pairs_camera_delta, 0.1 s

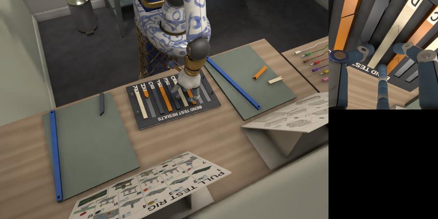R 86 -63 859, -9 52 85, 94 -24 24, 41, tips 0 -27 147, 25 14 147, -26 14 147. Base. Camera 751, 3 -50 -87

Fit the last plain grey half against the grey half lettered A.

position x=-4 y=-12 z=-21 rotation rx=+0.0 ry=+0.0 rz=+0.0 grip=-2 index index_x=-1 index_y=+0 index_z=+1 middle middle_x=+3 middle_y=+0 middle_z=+0 | base forward=+0 left=+0 turn_left=+0.0
